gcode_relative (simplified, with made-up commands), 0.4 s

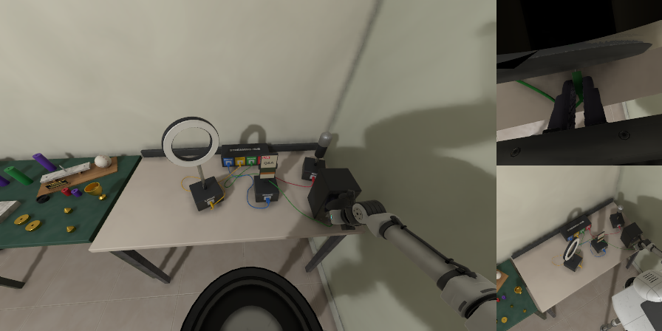R 606 -337 47, 38 2 -93, 7 -100 1, 11. Base. Camera 251 4 693, 72 3 -70, 4 -100 0

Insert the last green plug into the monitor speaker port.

G91 G1 X6.3 Y0.3 Z0.0 A0.0 B0.0 C0.0 S0.0
